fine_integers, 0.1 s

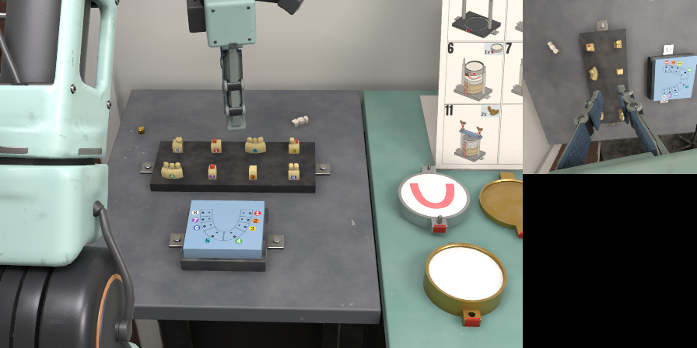R 569 45 114, -2 0 -100, -92 -39 2, 28. Base. Camera -218 -236 701, 73 23 -65, 27 -96 -3
56941,4472,11370,26103,-17284,-216,2826,0,0,0

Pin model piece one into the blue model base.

59087,7260,9808,24871,-19113,-81,2827,-18,0,0
